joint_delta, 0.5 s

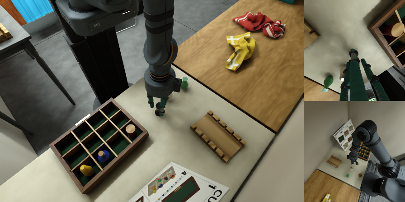R joints -18 23 48 129 -2 4 -14, 494 20 54, 0 0 -100, 14 -99 0, 47. Torso joints 814. Base. Camera 780 -206 672, -45 30 -84, 59 80 -3

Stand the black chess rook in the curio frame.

R500500500500500500500453 B500500500
